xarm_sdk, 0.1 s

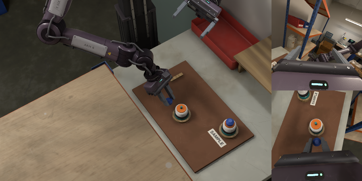R 379 -62 70, 45 24 -86, 47 -88 0, 29. L 315 57 379, 48 -88 -7, -82 -47 31, 110. Base. Camera 1231 -412 1429, -57 15 -81, 38 92 -10
right.set_servo_cartesian([379.3, -62.0, 70.1, -179.8, -31.0, 28.0])
right.set_gripper_position(222)
left.set_servo_cartesian([315.5, 57.2, 378.7, 102.8, -71.2, 16.5])
left.set_gripper_position(850)
base.move(0.0, 0.0, 0.0)

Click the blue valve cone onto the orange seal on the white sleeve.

right.set_servo_cartesian([405.9, -48.8, 101.0, -179.8, -30.9, 27.9])
right.set_gripper_position(0)
left.set_servo_cartesian([315.9, 57.4, 378.6, 102.7, -71.2, 16.6])
